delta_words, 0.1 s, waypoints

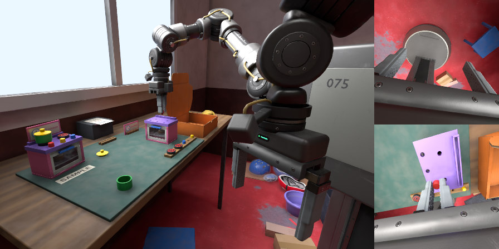R -104 169 799, 1 100 0, 46 0 89, 13. L 123 192 247, 0 100 0, -46 0 89, 110. Camera 1122, 0 28 96, 100 -2 0

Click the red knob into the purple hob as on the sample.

R left 49 down 11 away 8 ccw 1 close 3 L away 1 tipaway 0
